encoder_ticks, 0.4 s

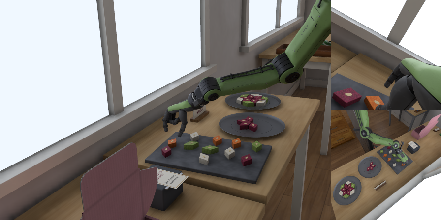R joints 4 34 78 -47 59, 514 -481 78, 21 -4 -98, 65 -74 17, 27, tips 15 18 125, 15 76 126, 6 43 74, -10 40 66. Torso joints 861. Base. Camera 880 728 622, -25 -90 -34, -96 29 -5
2091,2431,2939,1510,2718,27,15,18,125,15,76,126,6,43,74,-10,40,66,861,0,0,2048

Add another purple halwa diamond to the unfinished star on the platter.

2218,2340,2862,1397,2720,27,15,18,125,15,76,126,6,43,74,-10,40,66,861,0,0,2048
